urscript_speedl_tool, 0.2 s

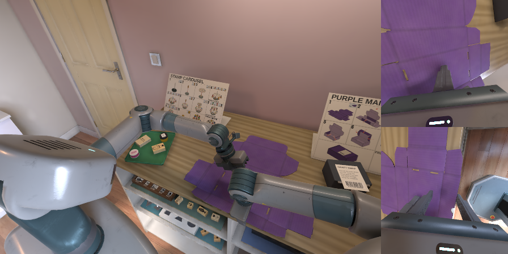R 132 714 387, 15 96 23, -51 28 -81, 76. L 153 739 517, 39 89 -24, 74 -46 -49, 0. Base. Camera 755, -6 62 78, 99 10 0

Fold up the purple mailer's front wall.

speedl(in_tool([0.001, -0.080, -0.039, -0.19, 0.01, -0.01]), a=5) # right
rq_move(106) # right
speedl(in_tool([0.000, 0.000, 0.000, 0.00, 0.00, 0.00]), a=5) # left
rq_move(255) # left
set_base([0.000, 0.000, 0.00])
